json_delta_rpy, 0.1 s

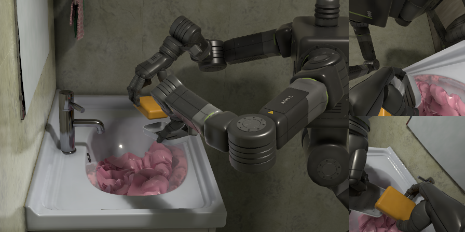R 485 29 168, 6 -1 -100, 82 58 4, 59, tips 15 10 124, 23 84 125, 6 84 125, -10 42 56, -22 42 51. L 400 126 106, 41 -37 -83, 67 74 0, 75, tips 15 -2 124, 24 -91 125, 6 -93 125, -10 -43 56, -22 -41 51. Camera 248 1580 735, 10 -93 -36, -99 -12 4

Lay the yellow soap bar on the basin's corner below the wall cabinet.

{"right": {"position": {"x": 6.4, "y": -12.5, "z": -3.4}, "rotation": {"roll": 0.2, "pitch": 0.1, "yaw": -3.6}, "grip": 0.46}, "left": {"position": {"x": -0.1, "y": 5.5, "z": -1.5}, "rotation": {"roll": 0.0, "pitch": 0.0, "yaw": 1.3}, "grip": 0.63}}
